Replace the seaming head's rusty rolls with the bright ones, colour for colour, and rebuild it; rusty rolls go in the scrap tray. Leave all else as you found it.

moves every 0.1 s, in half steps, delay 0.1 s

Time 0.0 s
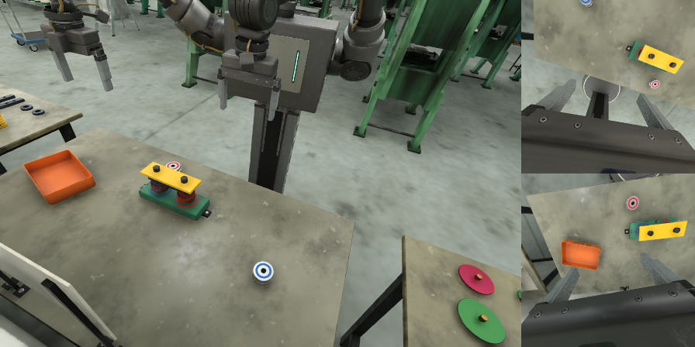C541 R396573407500600500596500471110e391496469 L497572388500600500404500529110e555478417

hold
L512500497500486500500
L531500493500466500500
L558500485500448500500e557502469
L582500480500442500500e585510454
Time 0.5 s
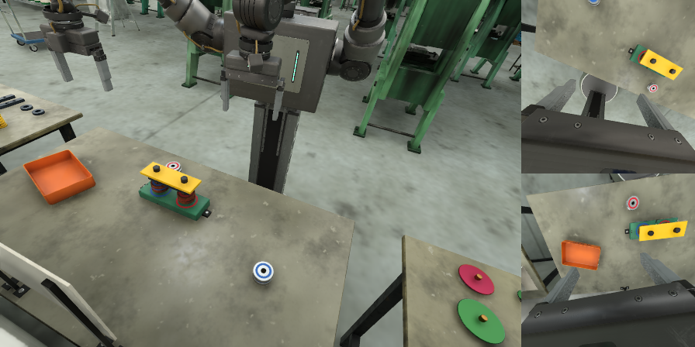C541 R395573407500600500596500471110e391496469 L501572387500600500401500515110e557478416

L599500475500442500500e601514449
L607500474500442500500e607518454
L609500474500442500500e609524456
L607498474500442500500e606526466
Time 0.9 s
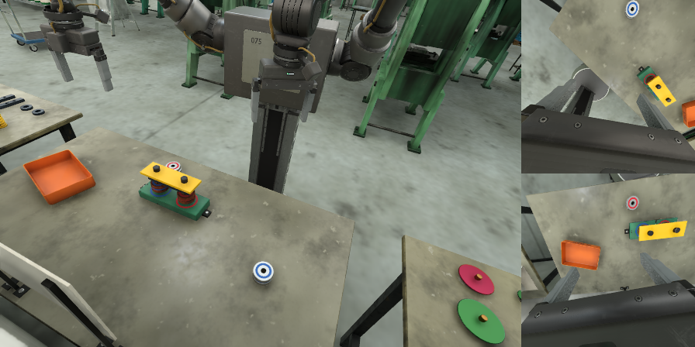C541 R396573407500600500596500471110e391496469 L519572382499600500403499477110e575480407

L609500474500442498500e603524478
L607500474500442498500e600528483
L609500474500442498500e598532487
L607500474500442500500e597538489
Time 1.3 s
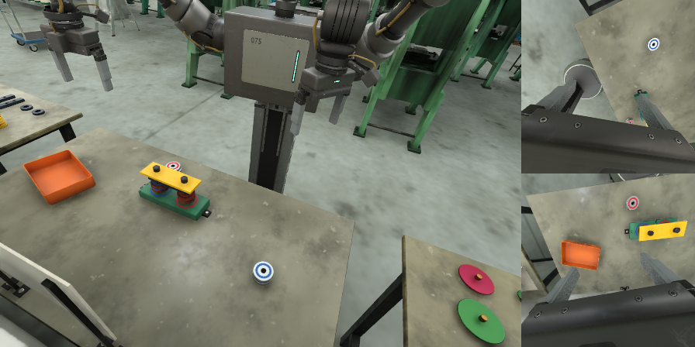C541 R396573407500600500596500471110e391496469 L540573377500600500419500442110e595485402

L607500474500446500500e593534499
L607500474500454498500
L607498474500468498500
L607498474
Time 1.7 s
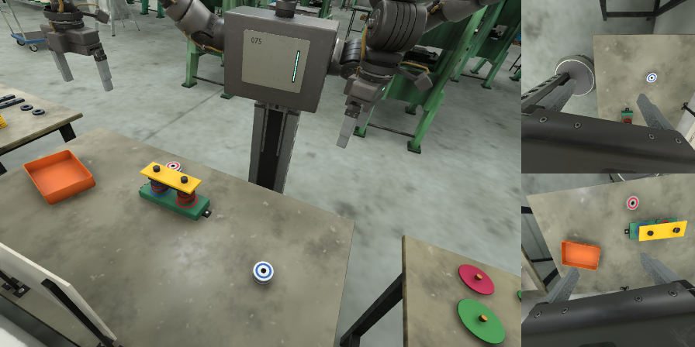C541 R396573407500600500596500471110e391496469 L560573372500600500443500418110e614492401

L603500476
L601500475e555512529
L584500480e539502530
L564498484
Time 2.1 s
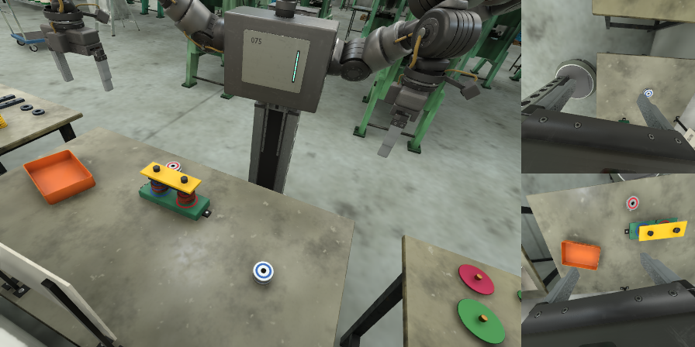C541 R396573407500600500596500471110e391496469 L580573367499600500446500416110e627496406

L537498491
hold
hold
hold
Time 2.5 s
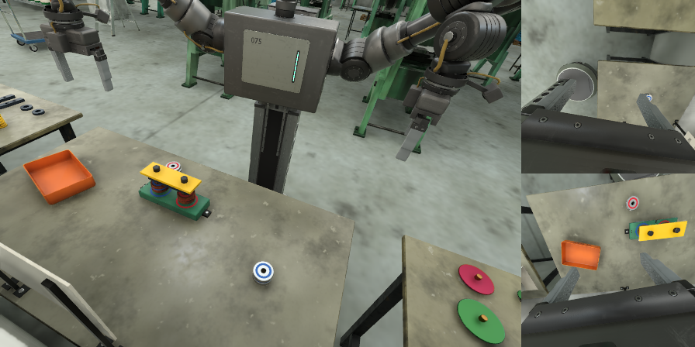C541 R396573407500600500596500471110e391496469 L587572366500600500446500416110e631496409

L500500500
hold
R498498502
R494498503498498500500
R485496509496498500500
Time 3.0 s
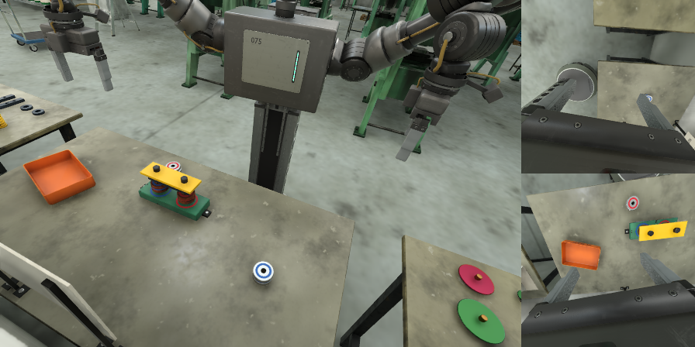C541 R396572407500600500596500471110e391496469 L587572366500600500446500416110e631496409

R477496514494496499500
R470494519494494499500
R464494525492492497500
R459494528490490497500e477506554
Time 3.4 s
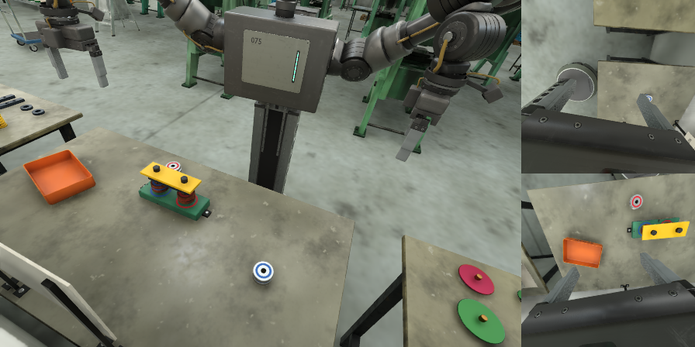C541 R391572410500600496597499474110e388497474 L587572366500600500446500416110e631496409

R453498534488488497500e472510566
R450500538486486499500e469516571
R448504541484484499500e465526577
R450510543482482496500e464534581
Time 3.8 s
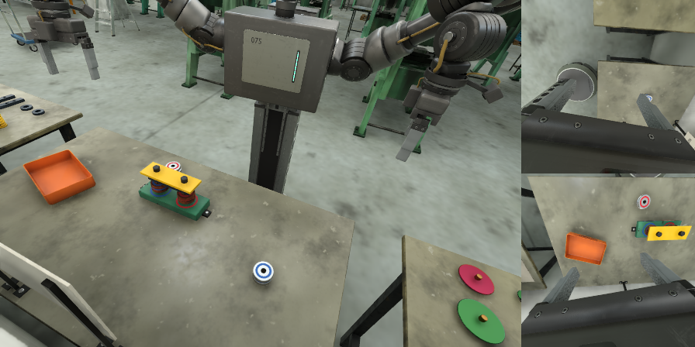C541 R382571416503599488598495482110e383499485 L587572365500600500446500416110e631496409

R454518544480478496500e464544585
R460524542478476496500e464554587
R466534539476474496500e464566585
R475542534474470496500e464578581
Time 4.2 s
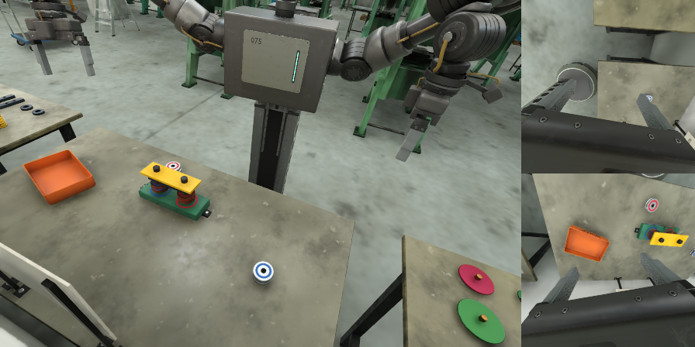C541 R374575424508597476600491498110e376507501 L587573366500600500446500416110e631496409

R485550527472466495500e467590575
R499556516470462495500e468602565
R514562501466458497500e470614557
R532564485462454498500e474624540
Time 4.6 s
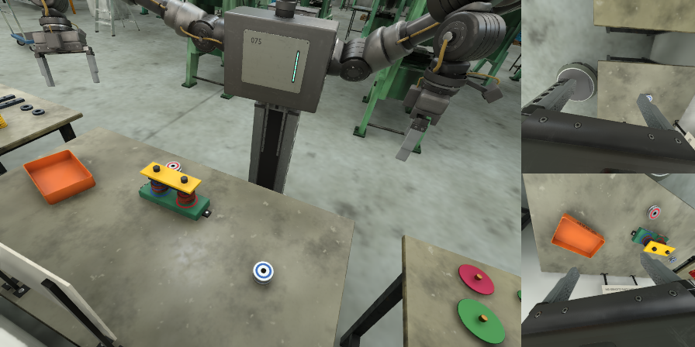C541 R371585429519590461597490523110e370524516 L587572366500600500446500416110e631496409

R551564469458450500500e478636524
R571558452456446502500
R592550436451444503500e488642481
R612536424447442505500e494644459
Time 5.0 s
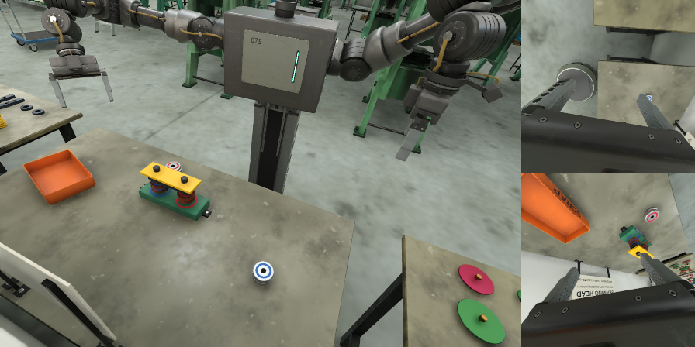C541 R382597422535577446583501555110e365548521 L587572366500600500446500416110e631496409

R631522410443440505500e500648432
R637508412449444503500e506616416
R634500422462454498500e509584406
R622498437478462494500e509552404
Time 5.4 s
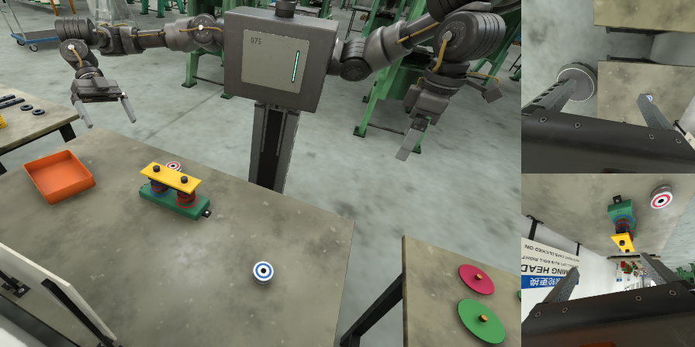C541 R406601406555558440557526578110e365574510 L587572366500600500446500416110e631496409

R611498448493468489500e509528404
R604496458501470490500e509510404
R602494463503470492500e511496403
R601494469506472497500e513484401
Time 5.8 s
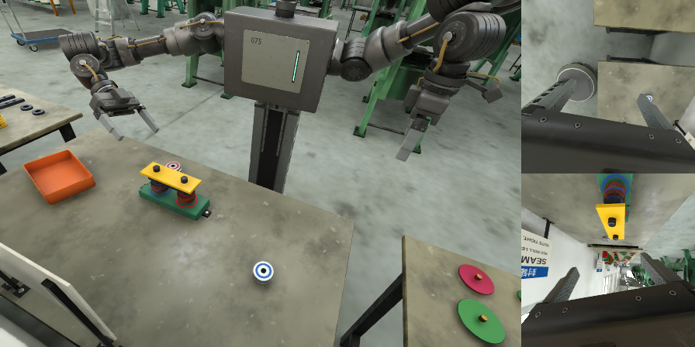C541 R428600396570552451540528587110e367582491 L587572366500600500446500416110e631496409

R601496475512472501500e518474397
R596500485518476506500e520462397
R587502492523478508500e521446406
R577504497525482512500e525438406
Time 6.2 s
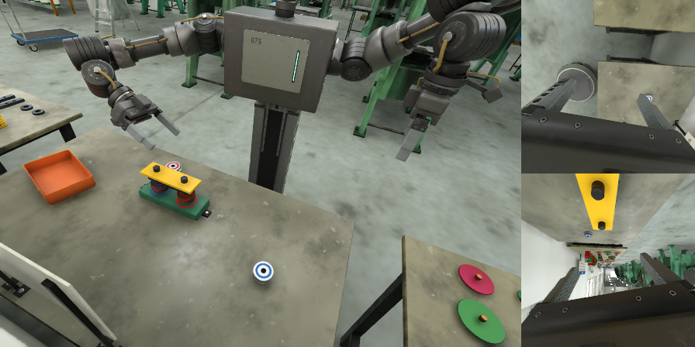C541 R447600392577556469524521595110e370578472 L587573365500600500446500416110e631496409

R564506500524484518500e528428412
R550508505524488524500e530422418
R536508505523490528500e533412427
R522508506521494530500e536412439
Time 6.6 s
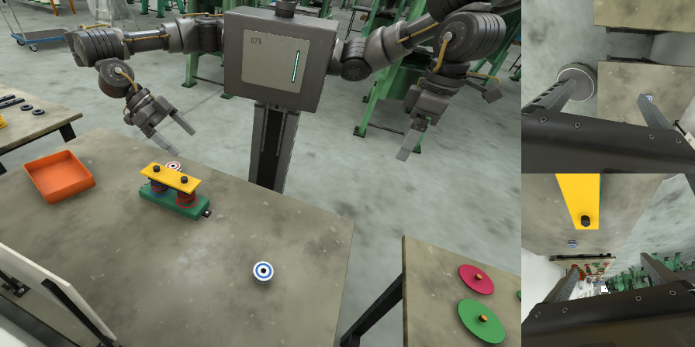C541 R459601392571569486512507599110e375565455 L587573365500600500446500416110e631496409

R508508503519496532500e537404447
R496506504517500534500e540406456
R484502502515504536500e539404466
R474498502513508535500e541408474
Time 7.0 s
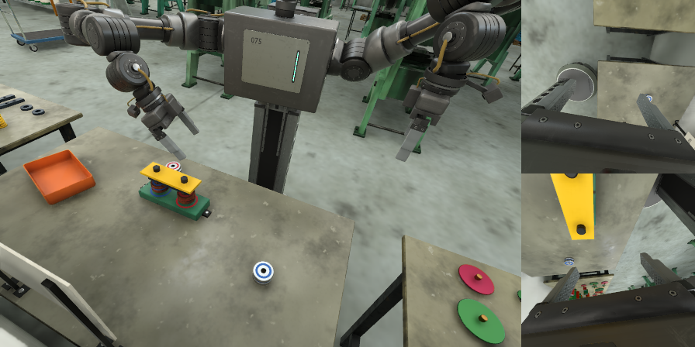C541 R460603392555583497510496599110e382547444 L587573365500600500446500416110e631496409

R466494499511510535500e542408480
R458490498511510535500e542414486
R454486498509512533500e541418492
R452484496505514533500e538422498
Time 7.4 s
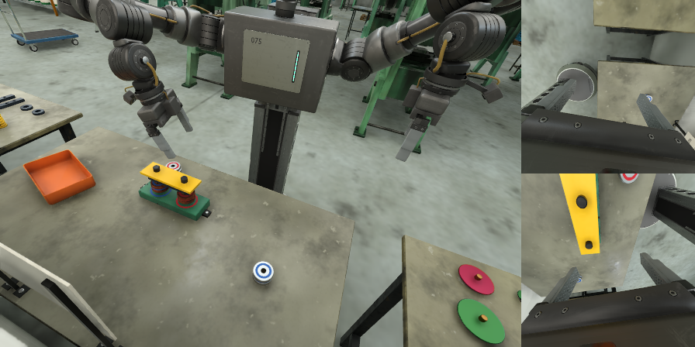C541 R453601392535594501518492598110e389530440 L587573366500600500446500416110e631496409

R452480496503514530500e536428501
R452478497501514528500e534436505
R452476499502514524500e531442507
R456478500502514522500e529450509
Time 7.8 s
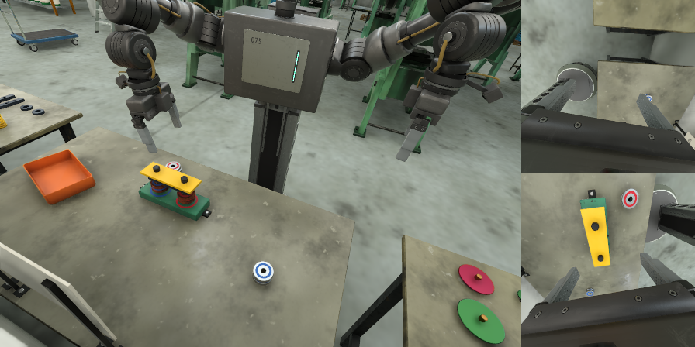C541 R444597392516599501529495596110e396516440 L587573366500600500446500416110e631496409

R460478498500512520500e527456509
R466480499500510516500e523464508
R472482499499508514500e517468508
R478486500499508510500e514476505
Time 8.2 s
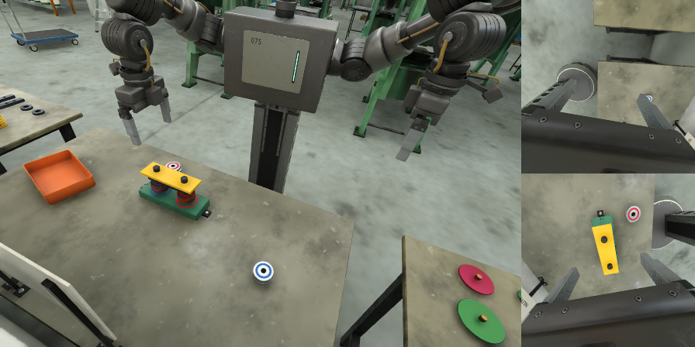C541 R436593391504600501536498593110e401507442 L587572365500600500446500416110e631496409

R486490501499506508500e510484503
R492494499e506492503
hold
hold
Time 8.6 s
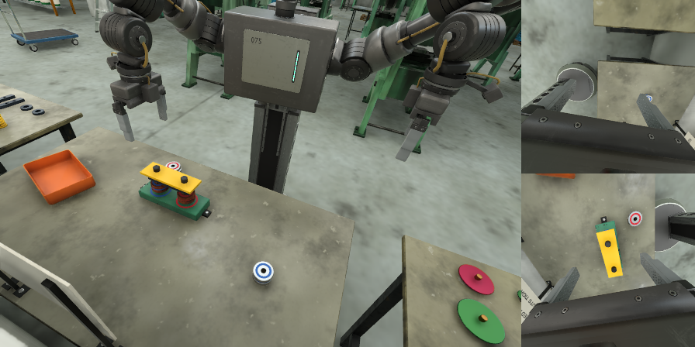C541 R434592391500600500540500592110e403504443 L587573366500600500446500416110e631496409

hold
R500520502500500500460
R500544500500500500460
R498580500500500500460
R498602498
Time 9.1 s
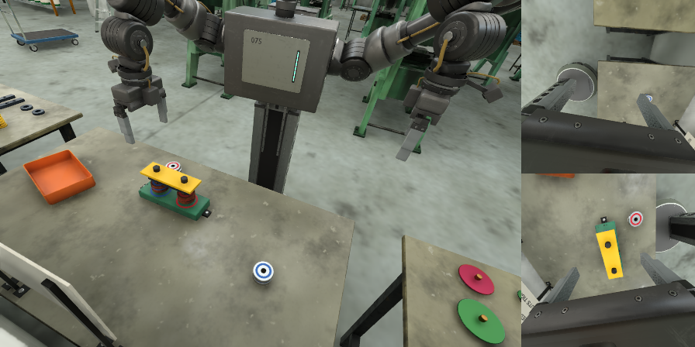C541 R434595392500600500540500592110e402506442 L587572366500600500446500416110e631496409

R498610500500500500460e487564467
R500596500500500500460e490554473
R500568502500500500473e496538482
R502540502
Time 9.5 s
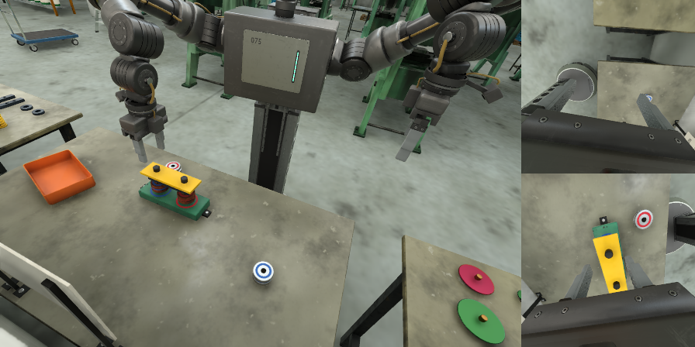C541 R433614391500600500540500592052e400517436 L587573365500600500446500416110e631496409

R500516500
R500506502
hold
hold
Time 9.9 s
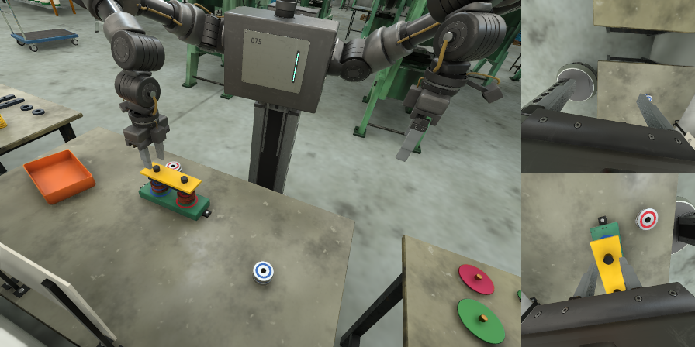C541 R433620391500600500540500592039e400521434 L587572366500600500446500416110e631496409

hold
R500518500
R500534500e493532489
R500540500e489542489
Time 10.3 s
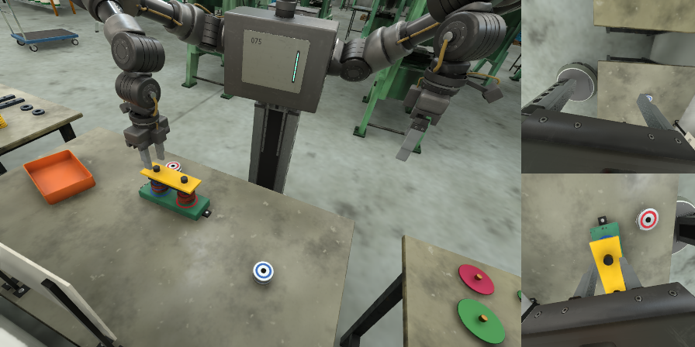C541 R433620391500600500540500592039e400521434 L587572366500600500446500416110e631496409

R498530498e489536493
R500518500
hold
hold
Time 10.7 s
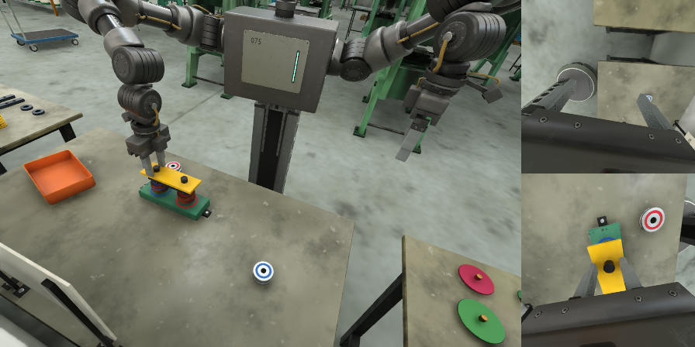C541 R433627391500600500540500592039e398528432 L587572365500600500446500416110e631496409

R500498500500500500460
hold
R500500500
hold
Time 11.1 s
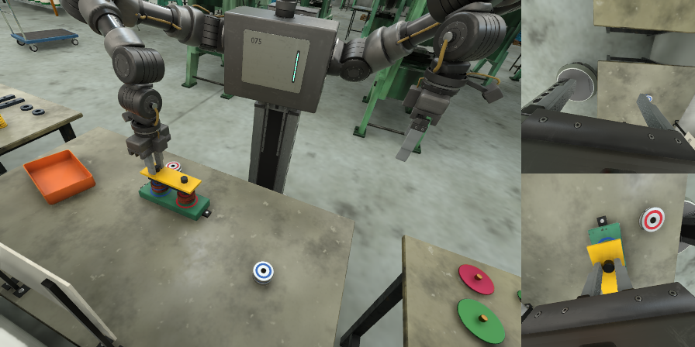C541 R433627392500600501540499592018e398528432 L587572366500600500446500416110e631496409

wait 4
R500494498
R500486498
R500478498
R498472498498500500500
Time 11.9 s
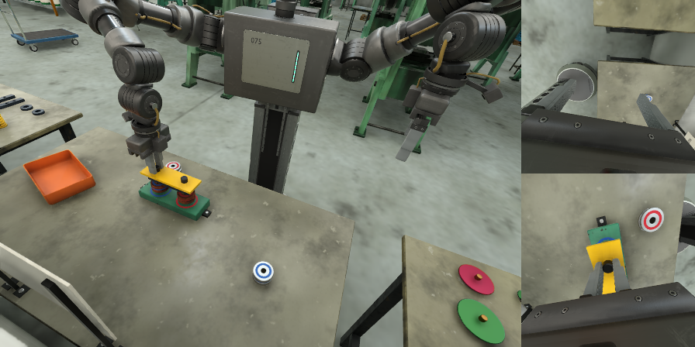C541 R433626391500600501540499592018e398528432 L587573365500600500446500416110e631496409

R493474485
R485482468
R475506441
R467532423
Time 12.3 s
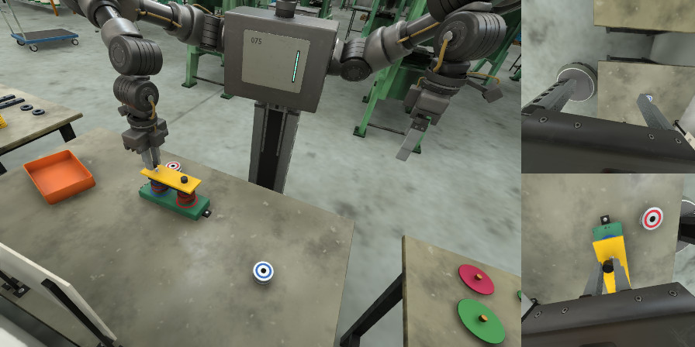C541 R433622390500600500540500592018e399525433 L587572366500600500446500416110e631496409

R462560414
R464578418
R470594433e528582458
R477600450
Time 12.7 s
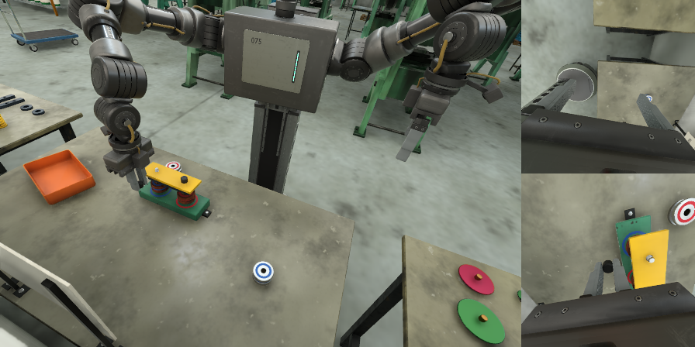C541 R426631374500600501540499592018e405534425 L587573365500600500446500416110e631496409

R485596468
R492582481e514576483
R497560492
R500540500
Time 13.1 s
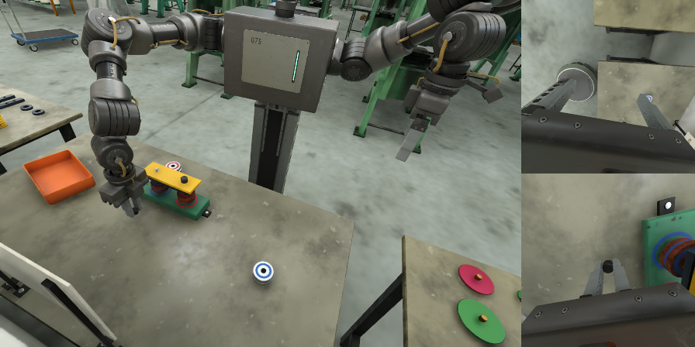C541 R422648366500600500540500592018e409549419 L587572365500600500446500416110e631496409

R500522502
R500510502500500500517
hold
hold
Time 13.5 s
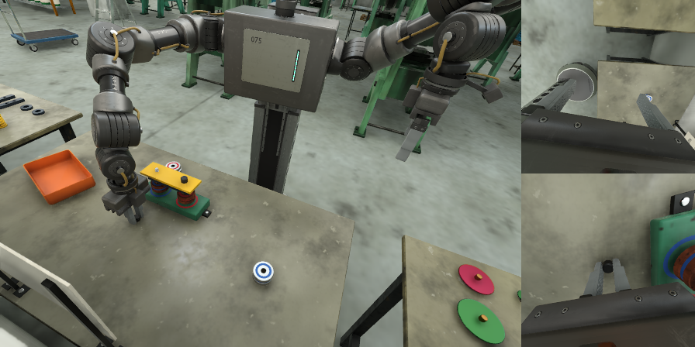C541 R422654366500600500540500592018e409554419 L587572366500600500446500416110e631496409

hold
hold
hold
R500478500
R502454500500500500504
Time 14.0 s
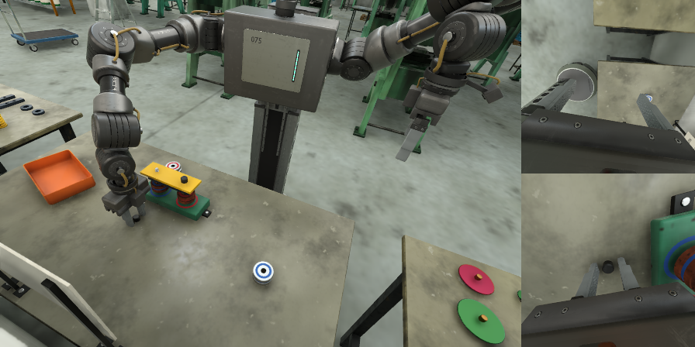C541 R422654366500600500539500592035e410554419 L587572366500600500446500416110e631496409

R510422505
R523402510
R544394522
R563398530
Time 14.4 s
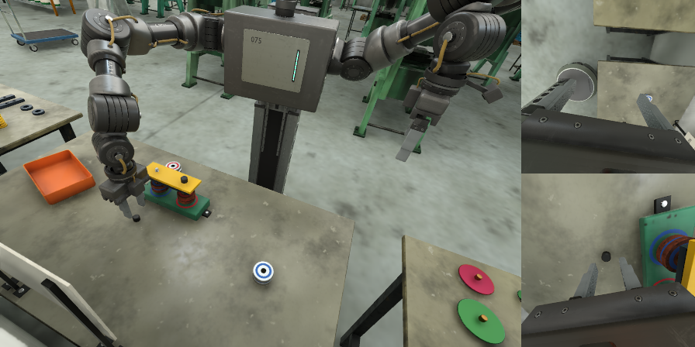C541 R424642367500600500539500592039e408546421 L587573365500600500446500416110e631496409

R583412540e507436511
R592428545e516444505
R598448547 L500500500
R598462547e529464495
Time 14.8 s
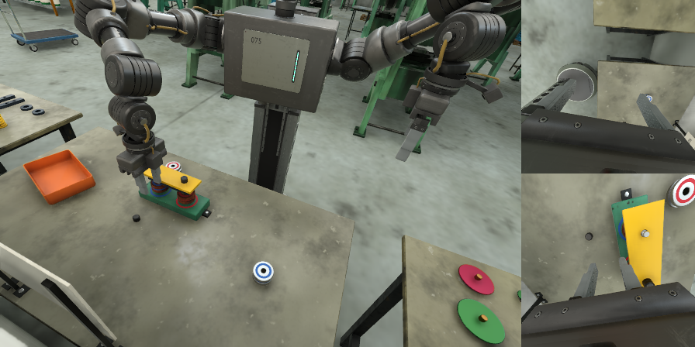C541 R438624374500600499540501592039e408534423 L587573366500600500446500416110e631496409

R583488540e533470491
R561510530e527488488
R535528515e517508488
R516534505
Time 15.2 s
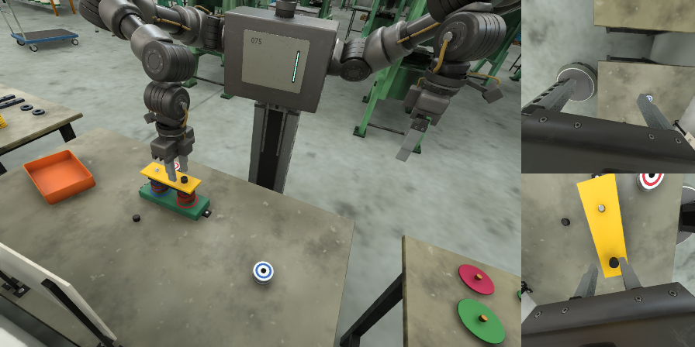C541 R454620381499600500540501592039e414528421 L587572366500600500446500416110e631496409

R500530500
R498522500
hold
hold
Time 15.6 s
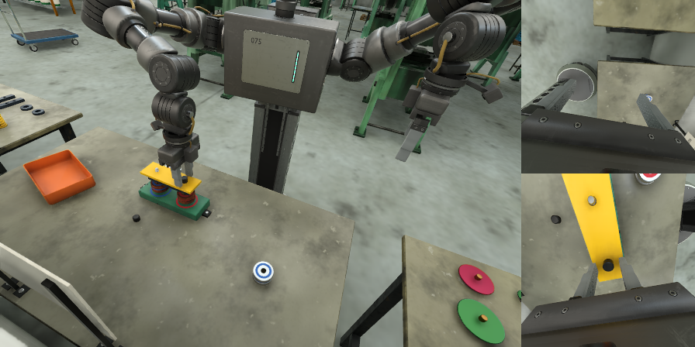C541 R456626382500600500540500592039e415532420 L587573365500600500446500416110e631496409

R500500500
R500500500500500500461
hold
hold
hold
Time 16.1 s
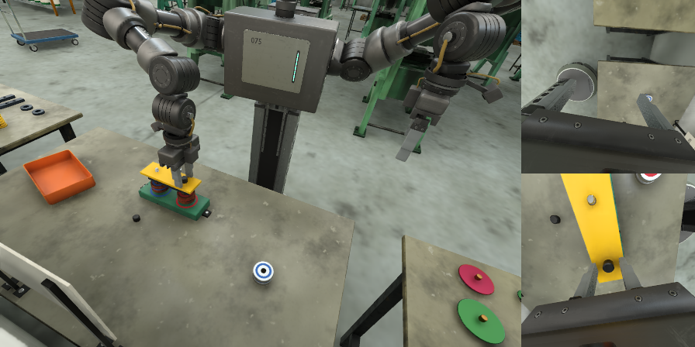C541 R456627382500600500540500592036e415532420 L587573365500600500446500416110e631496409

hold
R500500500
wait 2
R500494500
R500486500
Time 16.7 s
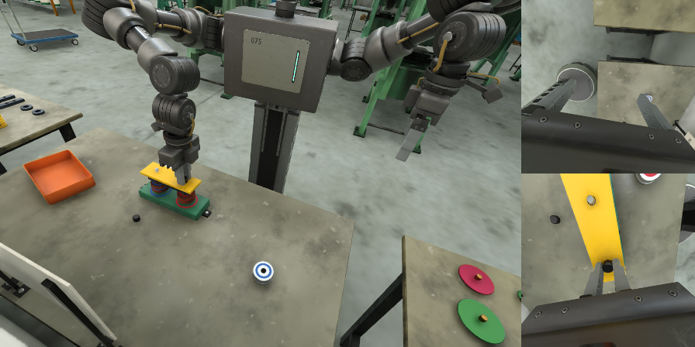C541 R456627382500600500540500592018e415532420 L587573365500600500446500416110e631496409

R500478500
R498474498
R493478487
R487484469
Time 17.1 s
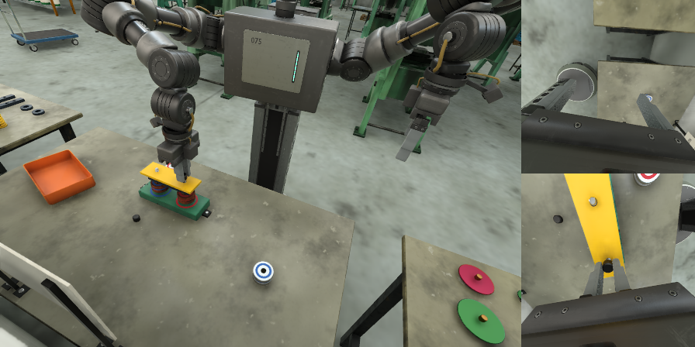C541 R456623381500600500540500592018e415530420 L587572366500600500446500416110e631496409

R477506444
R469532423
R466562416
R467580419498500500500
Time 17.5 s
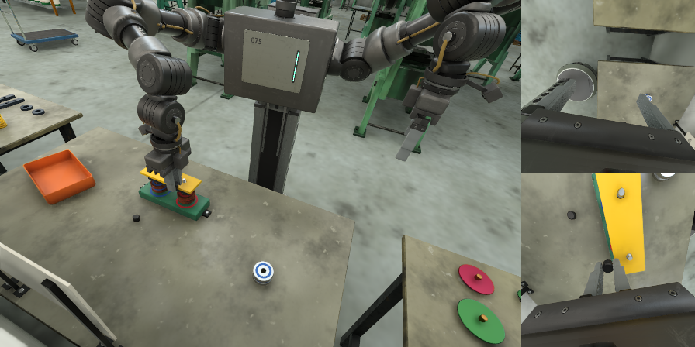C541 R451625370500600501540499592018e418532418 L587572366500600500446500416110e631496409

R472592431
R477598446e545572472
R485592464
R494580481
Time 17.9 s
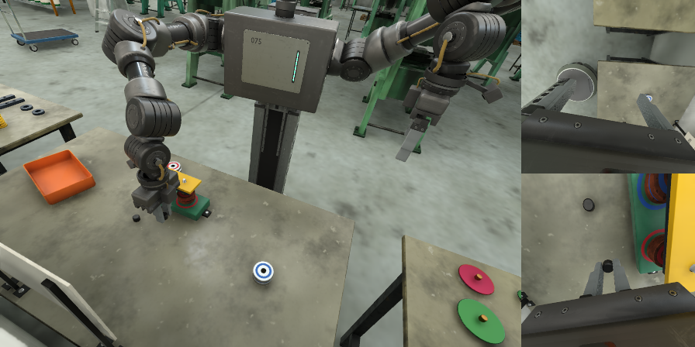C541 R446642358500600501540499592018e426545412 L587573365500600500446500416110e631496409

R499560492
R498542500
R500522500
R500510502500500500517
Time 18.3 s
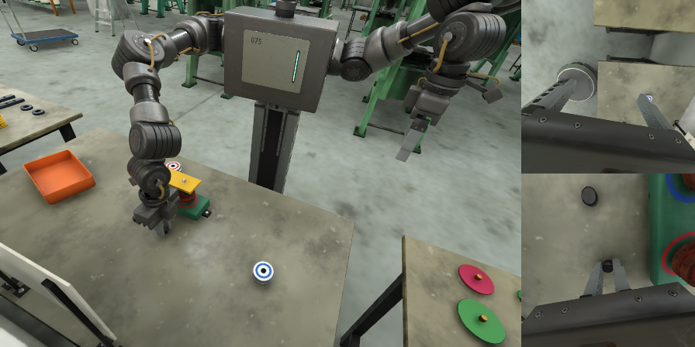C541 R445653356500600500539500592018e430554410 L587573365500600500446500416110e631496409

hold
R500502500
R500502500
hold
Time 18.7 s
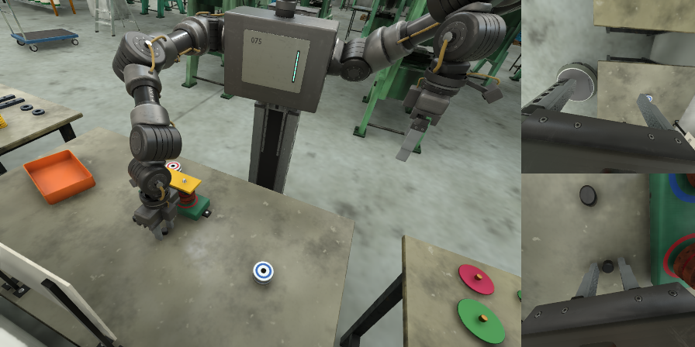C541 R445654356500600500539500592035e430555410 L587573365500600500446500416110e631496409

hold
R500478500
R500456502500500500540
R499426506500500500540
R499410516500500500540
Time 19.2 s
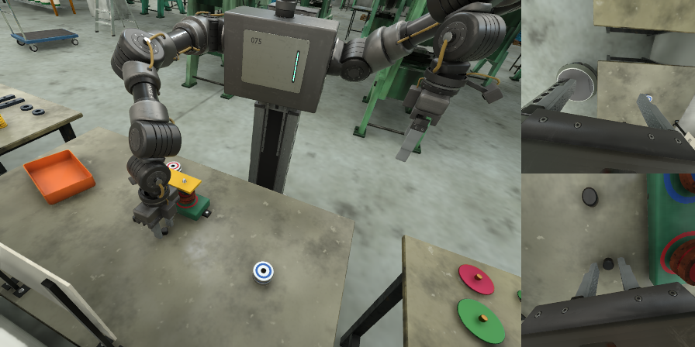C541 R445650356500600500540500592035e429553410 L587573365500600500446500416110e631496409

R499398532500500500533
R499402550
R497414572e440426541
R496432588e433434548
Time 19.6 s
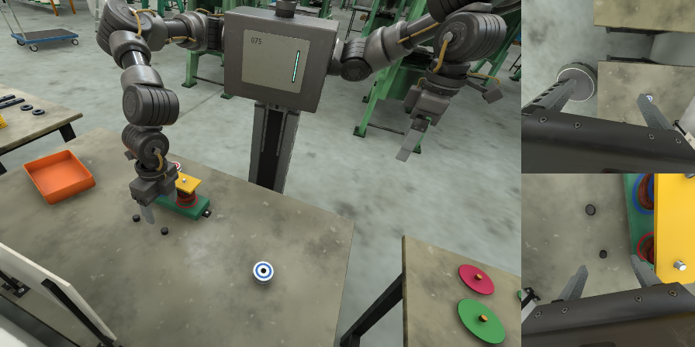C541 R445632362500600499540501592076e422539414 L587573365500600500446500416110e631496409

R497454598
R499480622
R502490502496500500497 B500500500
hold
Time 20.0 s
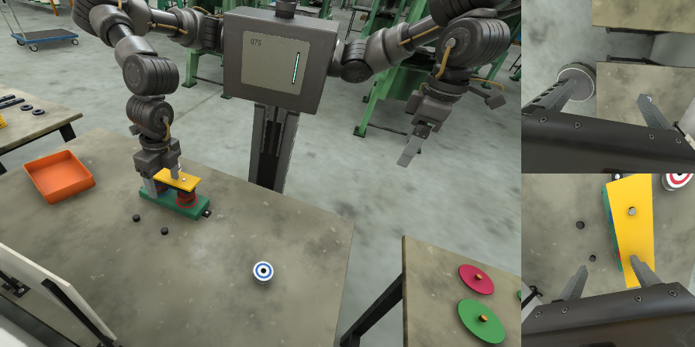C541 R445624376499600498540502591076e409530423 L587574363500600501446501416110e631496409

R504506436 L504498502
Re508496497
R499508494 L499506490
R495494510502500500503
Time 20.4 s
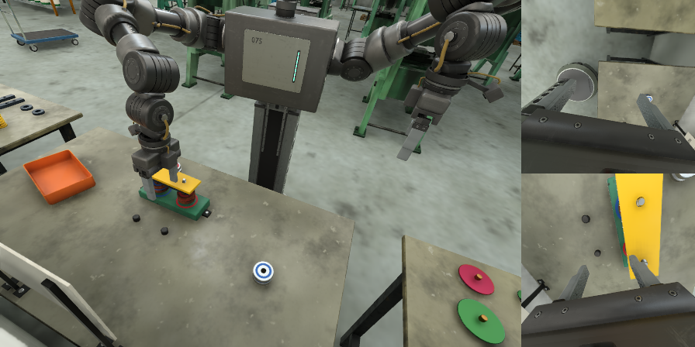C541 R445624368500600493541507591073e413532420 L588573365500600500446500416110e632496409

R498476524506498501500
R498468538510498499500
R500468562512498499500
R497480578510498499500 L500502496
